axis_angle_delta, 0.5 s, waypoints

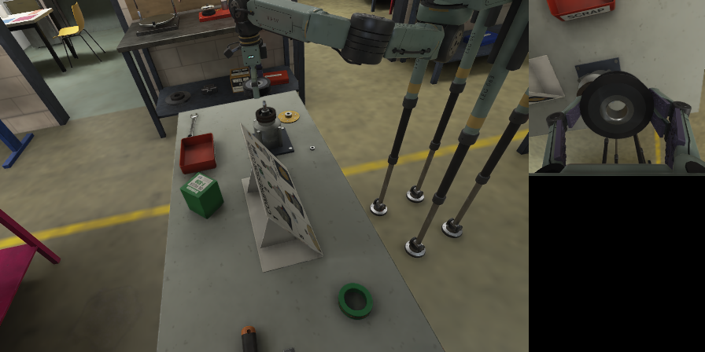R 737 -205 201, -1 0 -100, -36 -93 0, 93. Base. Camera 984 651 638, -18 -70 -69, -93 35 -11

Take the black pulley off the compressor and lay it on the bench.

position: 0.1 -11.3 -9.5; rotation: 0.00 -0.05 -1.00 8.1; gripper: 8.4
base: 0.0 0.0 0.0
